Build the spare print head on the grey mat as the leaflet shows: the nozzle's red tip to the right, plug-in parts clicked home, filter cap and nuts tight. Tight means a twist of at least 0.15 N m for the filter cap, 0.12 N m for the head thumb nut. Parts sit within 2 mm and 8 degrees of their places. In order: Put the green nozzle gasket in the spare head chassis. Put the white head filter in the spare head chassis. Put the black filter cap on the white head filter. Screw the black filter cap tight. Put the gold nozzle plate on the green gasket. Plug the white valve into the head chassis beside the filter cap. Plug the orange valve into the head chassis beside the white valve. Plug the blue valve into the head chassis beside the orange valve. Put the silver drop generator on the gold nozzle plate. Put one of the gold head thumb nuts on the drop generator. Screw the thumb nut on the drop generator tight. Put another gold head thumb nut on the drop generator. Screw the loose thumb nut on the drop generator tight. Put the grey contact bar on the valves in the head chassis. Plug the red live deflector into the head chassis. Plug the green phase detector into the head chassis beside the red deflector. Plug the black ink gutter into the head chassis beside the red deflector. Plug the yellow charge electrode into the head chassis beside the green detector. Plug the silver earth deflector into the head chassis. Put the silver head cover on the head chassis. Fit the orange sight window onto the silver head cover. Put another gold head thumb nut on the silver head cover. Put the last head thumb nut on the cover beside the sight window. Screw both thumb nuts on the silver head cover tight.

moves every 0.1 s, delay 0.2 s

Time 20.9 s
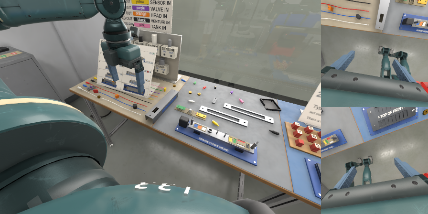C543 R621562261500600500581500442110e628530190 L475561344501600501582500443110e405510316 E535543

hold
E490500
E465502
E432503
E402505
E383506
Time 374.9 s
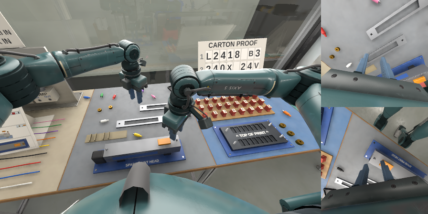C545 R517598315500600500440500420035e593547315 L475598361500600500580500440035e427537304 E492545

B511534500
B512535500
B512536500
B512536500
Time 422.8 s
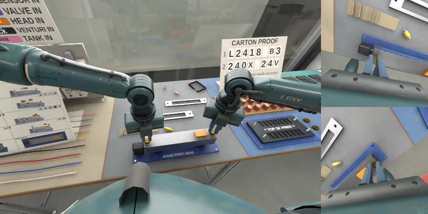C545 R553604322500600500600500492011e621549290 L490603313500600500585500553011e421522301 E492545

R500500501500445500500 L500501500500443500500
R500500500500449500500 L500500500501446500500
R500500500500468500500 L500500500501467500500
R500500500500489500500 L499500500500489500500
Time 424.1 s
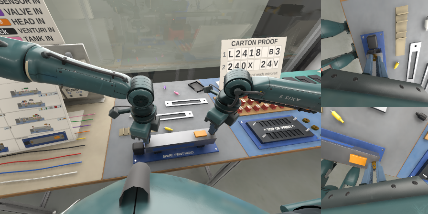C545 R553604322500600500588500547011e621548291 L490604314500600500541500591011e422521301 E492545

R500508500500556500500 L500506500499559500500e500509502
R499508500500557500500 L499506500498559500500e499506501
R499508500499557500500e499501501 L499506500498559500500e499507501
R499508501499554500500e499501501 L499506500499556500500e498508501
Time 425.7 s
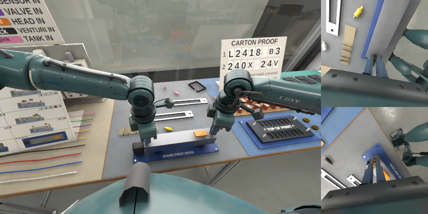C545 R553604322500600500442500418010e621550291 L491604313500600500495500400011e420528302 E492545

R500508503500541500500 L499505501499543500500e501505501
R500508503500527500500 L500505500499528500500e501505501
R500508503500521500500 L500505500499521500500e502504501
R501508502500519500500 L499505500499520501500e502504501
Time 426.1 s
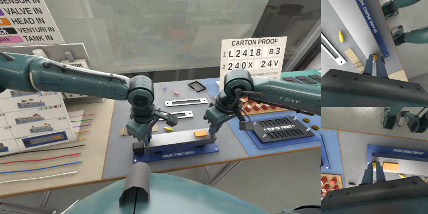C545 R553604322500600500407500463011e621551291 L491604314500600500438500421011e419529302 E492545

R501508501500519500500 L499505500499520501500e501504501
R501508501499522500500 L499505499499522500500e499503500
R501508501499535500500 L499505499499536500500e500502500
R501508500500546500500 L499505498499548501500
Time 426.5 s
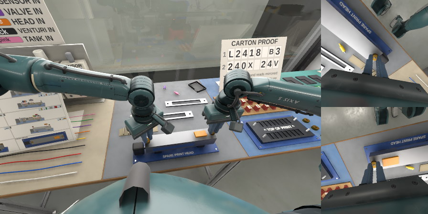C545 R553604322500600500400500492011e621551291 L491604314500600500418500443011e419530302 E492545

R501508499499539500500 L499505499499541501500
R500501501499487500500 L500500501500487500500e500499500
R499501500500473500500
R499501500
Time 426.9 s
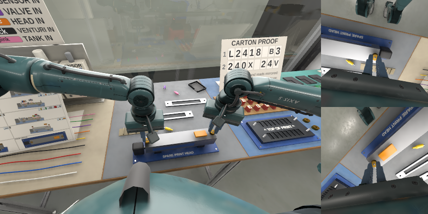C545 R553604322500600500408500538011e620552291 L491604313500600500401500489011e419530302 E492545

hold
hold
L500504498499500500500
L500506497499504500500
L499506497499522500500
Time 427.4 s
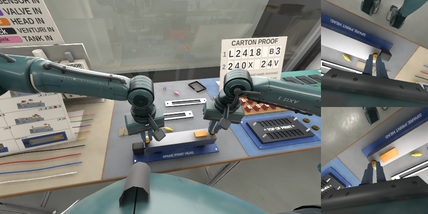C545 R553604322500600500402500520011e621552290 L491604314501600500405501469011e419530302 E492545

L499506497499541500500
L499506498499549501500e502504501
L499506499499551501500e502503501
L499506498499552500500e499503500
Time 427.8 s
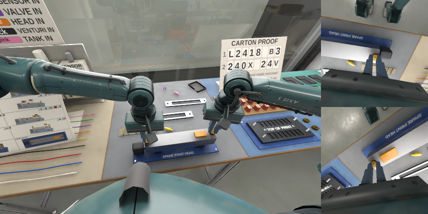C545 R553604322500600501402500520011e621552290 L491604313501600500402501519011e419531302 E492545

R500500500 L500500500500500500500
hold
hold
hold
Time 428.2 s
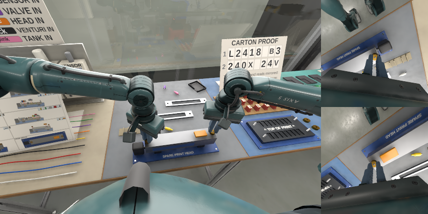C545 R553603322500600500402500520011e621551290 L491603313500600500408500539011e419530302 E492545

hold
hold
R500500500 L499498500
R500499499500496500516 L498497499500497500516
R500499499500478500500 L499498499500482500500
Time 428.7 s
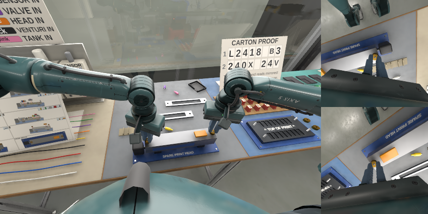C545 R553603322500600500402500519011e621551290 L491603313500600500407500537011e419530302 E492545

R500499500500458500500 L500499499500466500500
R500500500500450500500 L500500500500459500500e501497500
R500500500500449500500 L500501500500462500500
R500501500500448500500 L500505500500476500500
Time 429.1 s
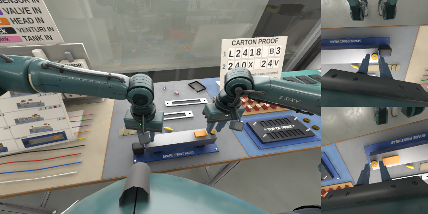C545 R553603322500600500405500467027e621551290 L490603313500600500400500495027e418530302 E492545

R500501500500449500500 L500509500
R500500500500449500500 L500506500
R500500500500448500500e501496500 L500502500500500500491
R500500500500448500500
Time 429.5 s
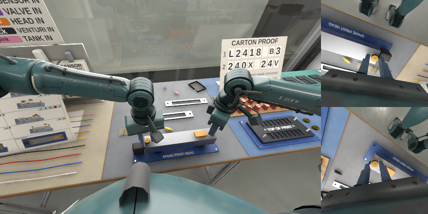C545 R553603322500600500466500406027e621551290 L491605313501600500403500474027e419531302 E492545

R500500500500449500500
R500500500500448500500 L500500500500501500491
R500501500500452500500
R500505500500470500500
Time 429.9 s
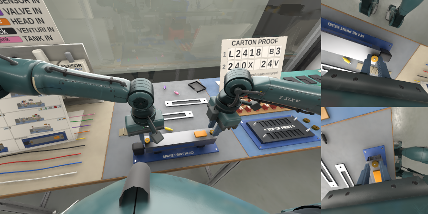C545 R553603322500600500543500410027e621550290 L490605313500600500403500475018e419531302 E492545

R500508500
R500506500
R500502500500500500491
hold
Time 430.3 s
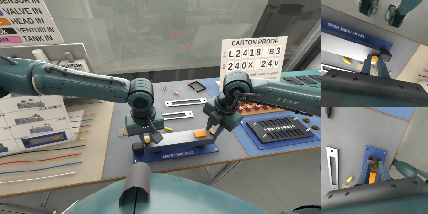C545 R553606322500600500558500418027e621551290 L490605313500600500403500475018e419531302 E492545

R500500500500500500491
hold
hold
R499500501500500500492
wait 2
L500500500500508500500
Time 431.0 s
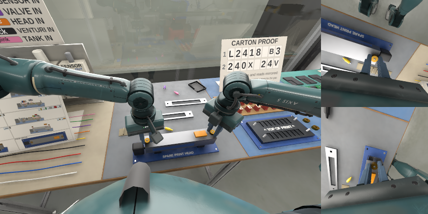C545 R553606322501600500558500419018e621551290 L490605313500600500403500475018e419531302 E492545

L500500500500517500500
L500500500500520500500
L500500501500519500500e501498500
L500500501500515500500
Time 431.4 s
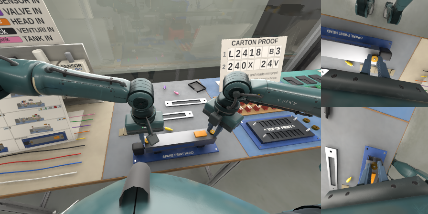C545 R553606322501600500558499419018e621551290 L490605313500600500400500495018e418532302 E492545

L500500500500510500500
L500500500500507500500
R500500500 L500500500500500500500
hold
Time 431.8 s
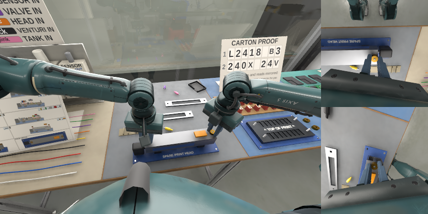C545 R553606322501600500558499419018e621551290 L490605313500600500401500512018e419531302 E492545

hold
hold
hold
R500500500500509500500
R500500500500517500500
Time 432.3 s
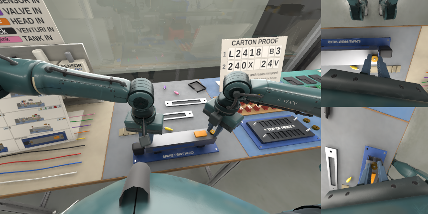C545 R553606322501600500558500419018e621551290 L490605313500600500401500510018e419531302 E492545

R500500500500520500500
R500500500500521500500
R500500500500521500500
R500500501500519500500
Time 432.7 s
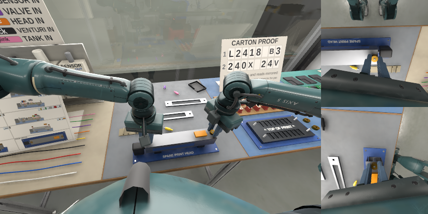C545 R553606322500600500533500405018e621552290 L490605313500600500401500510018e419531302 E492545

R500500500500498500500
hold
hold
hold
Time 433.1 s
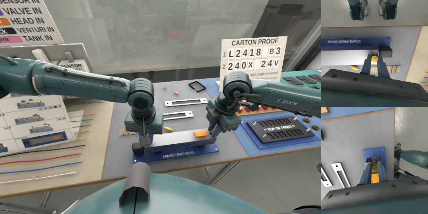C545 R553606321500600500526500404018e621552290 L490605313500600500400500510018e419531302 E492545

hold
R500500500500513500500 L500500500500514500500
R499499501500525500500 L500500500500525500500
R499499501500518500500 L500500500500518500500
L500500500500507500500
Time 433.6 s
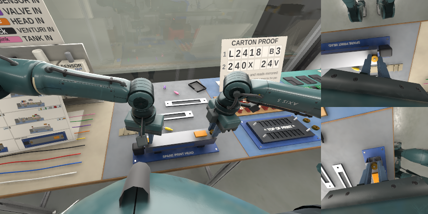C545 R553606321500600499509499400018e621552290 L490605313500600500404500528018e418531302 E492545

hold
hold
R499499501501501500510 L500500500500501500510
R499499501501501500509 L500500500500501500509
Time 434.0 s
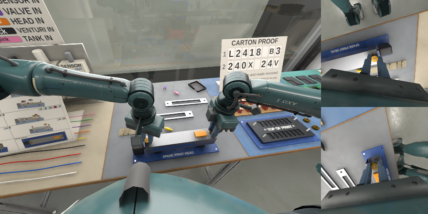C545 R553606321500600499504499400018e620552290 L490605313500600500406500533018e418532302 E492545

hold
hold
R501493500500500500503 L500493500500500500503
R501480500 L500480500
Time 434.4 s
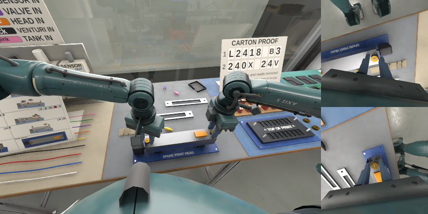C545 R553605322500600500503500400027e620552290 L490605313500600500406500534027e419532302 E492545

R500467500500500500506 L500467500500500500507
R500457500 L500458500e499477495
R500454500500499500504 L500455500499499501504e499474494
R500457499 L500457500e498476493
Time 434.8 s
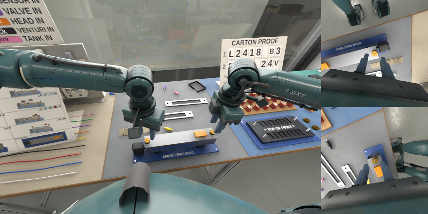C545 R553589322500600501503501400038e620548291 L491589313500600500406500534038e417525300 E492545

R500463500 L500463500500500500500
R500472500 L500472500
R500483500499499500500 L500483501
R500493500 L500493501
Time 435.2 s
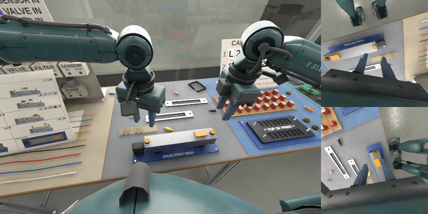C545 R553575321500600501504501400039e619543294 L491575313500600500406500533038e417516298 E492545

R500499500500500500500
hold
hold
hold
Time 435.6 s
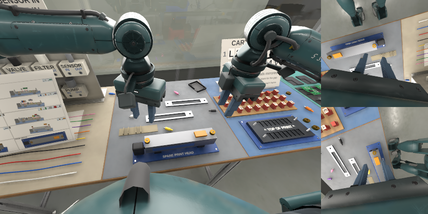C545 R553573321500600500504500400039e619542294 L490573313500600500406500533038e417516298 E492545

hold
hold
hold
hold
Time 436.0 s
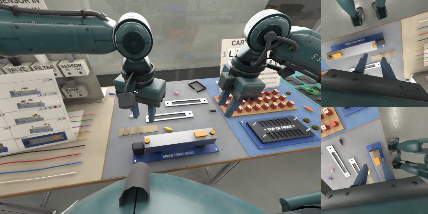C545 R553574321500600500504500400039e619542294 L490573313500600500406500533038e417516298 E492545

hold
hold
hold
hold
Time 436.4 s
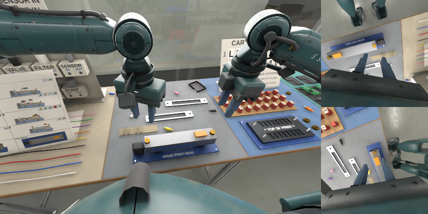C545 R553574321500600500504500400039e619542294 L490573313500600500406500533038e417516298 E492545

done
